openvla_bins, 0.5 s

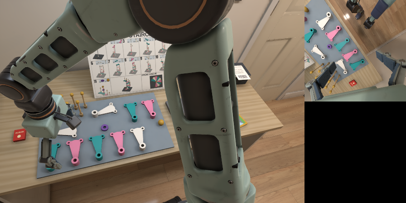R -266 128 602, -4 61 79, -7 79 -61, 138. Base. Camera 770, 10 -63 -77

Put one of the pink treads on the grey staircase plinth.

122 121 136 124 108 122 255 128 128 128
